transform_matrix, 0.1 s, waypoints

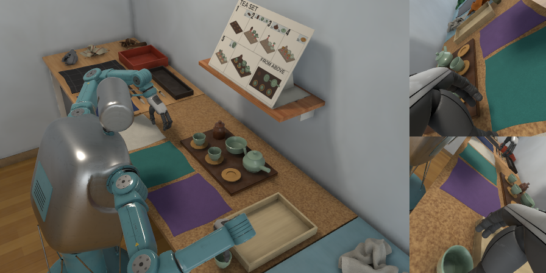R 345 -521 77, 1 0 -100, 34 94 0, 83, tips 15 -2 125, 21 96 126, 4 96 126. L 479 159 107, 0 1 -100, -34 94 1, 55, tips 15 -12 124, 21 -82 126, 4 -83 125. Base. Camera -155 -1162 1098, 45 67 -59, 84 -55 1
right matrix: -0.941 0.339 0.007 0.345 0.339 0.941 -0.002 -0.521 -0.007 0.001 -1.000 0.077; gripper: 0.083; thumb: 0.015 -0.002 0.125; index: 0.021 0.096 0.126; middle: 0.004 0.096 0.126
left matrix: -0.939 -0.343 -0.004 0.479 -0.343 0.939 0.007 0.159 0.001 0.008 -1.000 0.107; gripper: 0.055; thumb: 0.015 -0.012 0.124; index: 0.021 -0.082 0.126; middle: 0.004 -0.083 0.125
base: 0.000 0.000 0.000

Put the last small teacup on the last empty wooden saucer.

right matrix: -0.947 0.321 0.005 0.338 0.321 0.947 -0.004 -0.530 -0.006 -0.002 -1.000 0.074; middle: 0.004 0.094 0.126
left middle: 0.004 -0.082 0.125
